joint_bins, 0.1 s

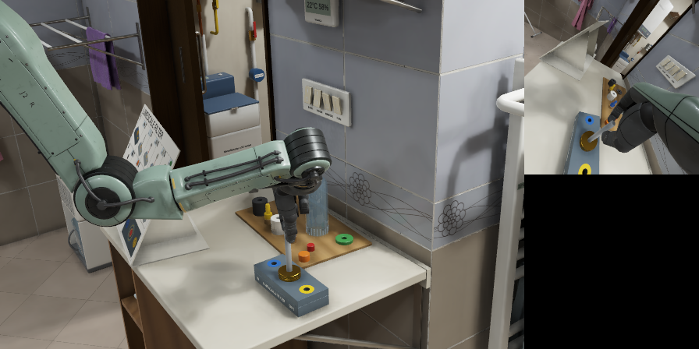R joints 27 18 85 44 -103 -85, 566 -91 153, 4 9 -100, 37 93 10, 9, tips 19 36 149, 21 76 151, 8 52 90, -13 48 80. Torso joints 838. Base. Camera 6 -1056 753, 43 81 -39, 87 -49 -7

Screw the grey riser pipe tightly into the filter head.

128 128 127 129 127 126 20 128 128 128 128 128 128 128 128 128 128 128 128 128 128 128 128
